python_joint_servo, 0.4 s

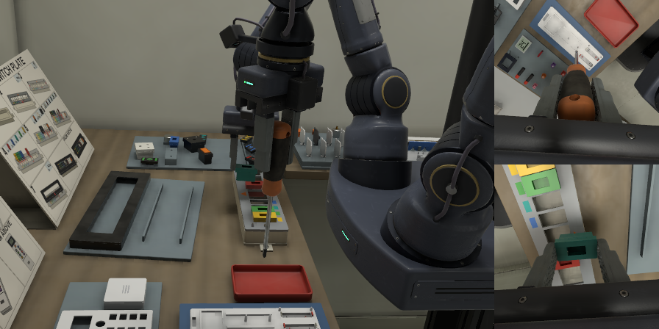R joints -17 24 3 124 -31 44 142, 350 -121 112, 1 0 -100, 99 -13 1, 45. L joints -41 1 -35 105 -20 77 -41, 364 252 281, 0 0 -100, -79 -61 1, 33. Torso joints 506. Base. Camera 481 869 529, -12 -91 -38, -99 10 7
right.servo_j([-0.297, 0.418, 0.057, 2.157, -0.533, 0.760, 2.477])
right.gripper.move(0.045)
left.servo_j([-0.720, 0.020, -0.608, 1.839, -0.341, 1.342, -0.716])
left.gripper.move(0.033)
torso.move(0.506)
base.move(0.000, 0.000, 0.000)

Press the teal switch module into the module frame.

right.servo_j([-0.397, 0.521, 0.120, 2.207, -0.604, 0.683, 2.603])
right.gripper.move(0.036)
left.servo_j([-0.720, 0.020, -0.608, 1.838, -0.341, 1.343, -0.716])
left.gripper.move(0.000)
